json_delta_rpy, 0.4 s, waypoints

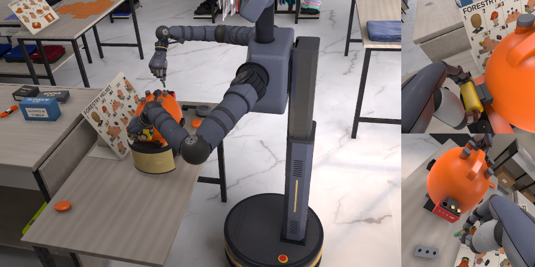R 564 -118 294, 0 1 -100, 2 100 1, 0, tips 15 36 124, 16 56 125, 7 45 62, -10 43 56, -22 42 51. L 513 245 236, 0 -37 -93, -100 -4 1, 47, tips 14 -17 124, 23 -79 125, 5 -79 125, -10 -43 56, -22 -42 51. Base. Camera -190 1424 1163, 29 -76 -58, -95 -30 -9

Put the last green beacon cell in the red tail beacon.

{"right": {"position": {"x": -53.6, "y": 46.2, "z": 17.3}, "rotation": {"roll": -0.6, "pitch": 0.4, "yaw": 3.4}, "thumb": {"thumb_x": 1.2, "thumb_y": 13.7, "thumb_z": -4.7}, "index": {"index_x": 1.7, "index_y": -12.5, "index_z": -4.9}, "middle": {"middle_x": -0.1, "middle_y": -0.6, "middle_z": 0.6}, "ring": {"ring_x": -0.2, "ring_y": -0.4, "ring_z": -0.1}, "little": {"little_x": 0.4, "little_y": 0.0, "little_z": 0.2}}, "left": {"position": {"x": 0.5, "y": -0.2, "z": -0.1}, "rotation": {"roll": -0.2, "pitch": -0.4, "yaw": -0.5}, "grip": 0.34, "thumb": {"thumb_x": 4.6, "thumb_y": -45.9, "thumb_z": -17.0}, "index": {"index_x": -1.5, "index_y": 25.0, "index_z": -6.0}, "middle": {"middle_x": 0.2, "middle_y": 23.8, "middle_z": -8.0}, "ring": {"ring_x": -0.1, "ring_y": -0.3, "ring_z": -0.1}, "little": {"little_x": 0.4, "little_y": 0.0, "little_z": -0.1}}}
